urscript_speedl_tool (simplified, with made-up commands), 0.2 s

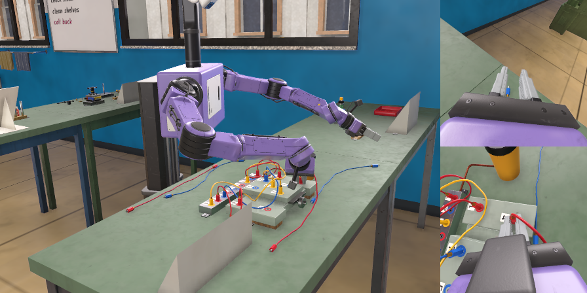R 268 538 1367, 17 73 67, 97 0 -25, 12. L 624 470 1646, 87 50 -3, -4 0 -100, 27. Base. Camera 605, -1 29 96, 100 3 0

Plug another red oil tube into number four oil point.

right: speedl(in_tool([0.005, 0.000, -0.003, 0.02, -0.04, -0.03]), a=5)
right: rq_move(181)
left: speedl(in_tool([0.000, 0.000, 0.000, 0.00, 0.00, 0.00]), a=5)
left: rq_move(181)
set_base([0.000, 0.000, 0.00])
